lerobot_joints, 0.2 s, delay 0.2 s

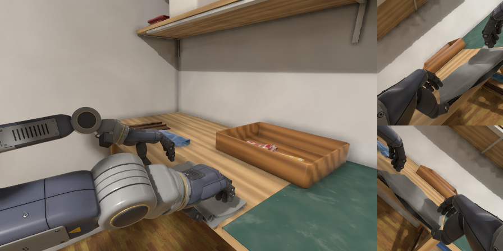R joints 34 -24 -31 112 18 -33 -34, 444 -117 796, 43 10 -90, 88 19 44, 43, tips 15 18 124, 21 75 125, 4 76 125, -13 76 122, -27 78 109. L joints 34 -19 -37 111 5 -36 -19, 457 101 804, 41 -9 -91, -89 19 -42, 43, tips 15 -18 124, 21 -76 126, 4 -76 126, -13 -76 122, -28 -78 109. Torso joints 553. Base. Camera 198 -392 1070, 56 78 -27, 81 -58 1
{"right_j1.pos": 33.5, "right_j2.pos": -23.9, "right_j3.pos": -30.9, "right_j4.pos": 112.0, "right_j5.pos": 18.3, "right_j6.pos": -32.6, "right_j7.pos": -33.6, "right_grip.pos": 45, "right_thumb_x.pos": 14.9, "right_thumb_y.pos": 17.7, "right_thumb_z.pos": 123.9, "right_index_x.pos": 21.2, "right_index_y.pos": 75.1, "right_index_z.pos": 124.9, "right_middle_x.pos": 4.1, "right_middle_y.pos": 75.9, "right_middle_z.pos": 125.1, "right_ring_x.pos": -12.7, "right_ring_y.pos": 76.3, "right_ring_z.pos": 121.5, "right_little_x.pos": -27.2, "right_little_y.pos": 77.7, "right_little_z.pos": 109.4, "left_j1.pos": 33.7, "left_j2.pos": -19.4, "left_j3.pos": -37.4, "left_j4.pos": 111.5, "left_j5.pos": 5.4, "left_j6.pos": -35.7, "left_j7.pos": -19.3, "left_grip.pos": 45, "left_thumb_x.pos": 15.1, "left_thumb_y.pos": -17.8, "left_thumb_z.pos": 124.4, "left_index_x.pos": 21.0, "left_index_y.pos": -75.7, "left_index_z.pos": 125.5, "left_middle_x.pos": 4.2, "left_middle_y.pos": -75.6, "left_middle_z.pos": 125.6, "left_ring_x.pos": -12.7, "left_ring_y.pos": -76.2, "left_ring_z.pos": 121.6, "left_little_x.pos": -27.7, "left_little_y.pos": -77.8, "left_little_z.pos": 109.2, "t1.pos": 552.7, "forward.pos": 0.0, "left.pos": 0.0, "turn_left.pos": 0.0}

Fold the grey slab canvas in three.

{"right_j1.pos": 38.2, "right_j2.pos": -21.7, "right_j3.pos": -37.3, "right_j4.pos": 115.3, "right_j5.pos": 9.4, "right_j6.pos": -42.3, "right_j7.pos": -25.6, "right_grip.pos": 49, "right_thumb_x.pos": 14.9, "right_thumb_y.pos": 15.8, "right_thumb_z.pos": 123.9, "right_index_x.pos": 21.2, "right_index_y.pos": 78.1, "right_index_z.pos": 124.9, "right_middle_x.pos": 4.1, "right_middle_y.pos": 77.9, "right_middle_z.pos": 125.1, "right_ring_x.pos": -12.7, "right_ring_y.pos": 78.3, "right_ring_z.pos": 121.5, "right_little_x.pos": -27.2, "right_little_y.pos": 80.7, "right_little_z.pos": 109.4, "left_j1.pos": 36.2, "left_j2.pos": -15.0, "left_j3.pos": -42.8, "left_j4.pos": 113.1, "left_j5.pos": 0.6, "left_j6.pos": -45.6, "left_j7.pos": -12.4, "left_grip.pos": 48, "left_thumb_x.pos": 15.1, "left_thumb_y.pos": -15.9, "left_thumb_z.pos": 124.4, "left_index_x.pos": 21.0, "left_index_y.pos": -77.6, "left_index_z.pos": 125.5, "left_middle_x.pos": 4.2, "left_middle_y.pos": -77.6, "left_middle_z.pos": 125.6, "left_ring_x.pos": -12.7, "left_ring_y.pos": -78.1, "left_ring_z.pos": 121.6, "left_little_x.pos": -27.7, "left_little_y.pos": -80.8, "left_little_z.pos": 109.2, "t1.pos": 552.7, "forward.pos": 0.0, "left.pos": 0.0, "turn_left.pos": 0.0}
